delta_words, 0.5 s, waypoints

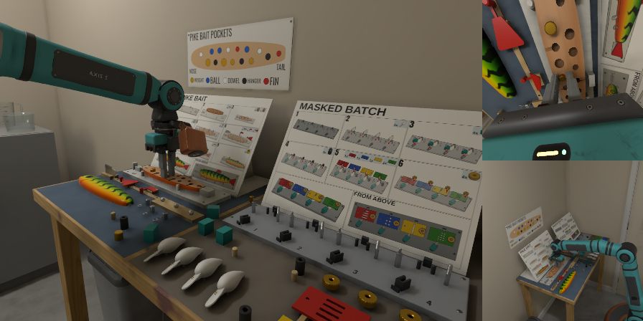R -210 255 802, 0 100 0, 64 0 77, 16. Base. Camera 300, 1 26 97, 100 -3 0

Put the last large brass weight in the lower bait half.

R left 3 up 32 near 44 tipaway 0 open 11 B500500500
